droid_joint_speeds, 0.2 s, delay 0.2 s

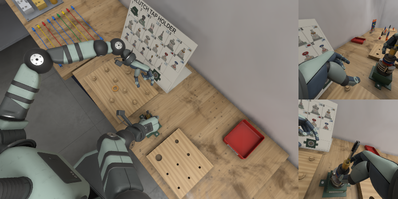R joints 149 15 46 135 55 14 65, 468 -108 135, 29 37 -88, 79 -61 0, 24, tips 12 14 105, 13 64 105, 5 36 62, -8 34 55. L joints 110 21 50 64 -3 -51 -24, 583 8 137, -48 -51 -71, -73 68 0, 32, tips 13 -9 105, 13 -70 105, 5 -37 62, -9 -34 56. Torso joints 640. Base. Camera 325 -253 847, 28 26 -93, 63 -77 -3

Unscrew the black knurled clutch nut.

[-0.19, -0.84, -0.07, -1.03, 0.49, -1.47, 0.98, 0.70, 0.000, 0.000, 0.000, 0.000, 0.000, 0.000, 0.000, 0.000, 0.000, 0.000, 0.000, 0.000, 0.00, 0.00, 0.00, -0.01, 0.00, 0.00, 0.00, 0.60, 0.000, 0.000, 0.000, 0.000, 0.000, 0.000, 0.000, 0.000, 0.000, 0.000, 0.000, 0.000, -0.002, 0.000, 0.000, 0.00]
